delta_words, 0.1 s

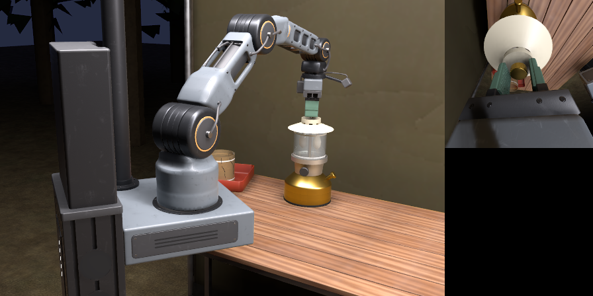R 275 304 1558, -1 100 -1, -18 -1 -98, 37. Base. Camera 588, 0 26 97, 100 -1 0

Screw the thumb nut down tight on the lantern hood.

R right 0 ccw 3 close 35
